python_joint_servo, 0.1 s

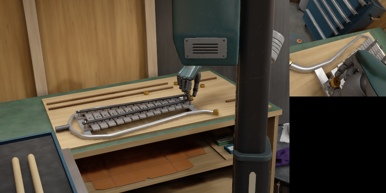R joints -49 26 56 98 89 -94 -104, 105 -457 69, 2 2 -100, 50 87 3, 13, tips 15 27 124, 15 66 126, 6 44 74, -10 40 66, -21 39 59. Torso joints 830. Base. Camera -10 1125 692, 18 -91 -37, -98 -17 -5
arm.servo_j([-0.850, 0.448, 0.982, 1.715, 1.556, -1.636, -1.816])
arm.gripper.move(0.013)
arm.move_thumb(0.015, 0.027, 0.124)
arm.move_index(0.015, 0.066, 0.126)
arm.move_middle(0.006, 0.044, 0.074)
arm.move_ring(-0.010, 0.040, 0.066)
arm.move_little(-0.021, 0.039, 0.059)
torso.move(0.830)
base.move(0.000, 0.000, 0.000)

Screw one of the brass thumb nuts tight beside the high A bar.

arm.servo_j([-0.842, 0.453, 0.978, 1.712, 1.554, -1.633, -1.811])
arm.gripper.move(0.012)
